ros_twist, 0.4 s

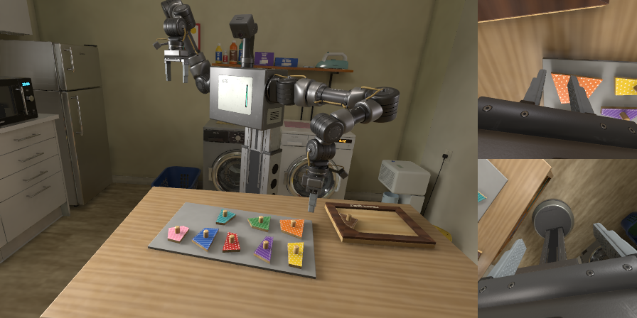R 360 -140 473, 0 0 -100, 0 -100 0, 110. L 289 534 85, 0 0 -100, 94 33 0, 36. Base. Camera 1127 900 543, -72 -62 -32, -66 75 5

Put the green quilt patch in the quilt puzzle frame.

right_twist: {linear: {x: 0.000, y: 0.000, z: 0.000}, angular: {x: 0.00, y: 0.00, z: 0.00}}
right_gripper: {position: 0.110}
left_twist: {linear: {x: 0.201, y: -0.198, z: -0.008}, angular: {x: 0.00, y: 0.01, z: -0.75}}
left_gripper: {position: 0.036}
cmd_vel: {linear: {x: 0.000, y: 0.000}, angular: {z: 0.000}}
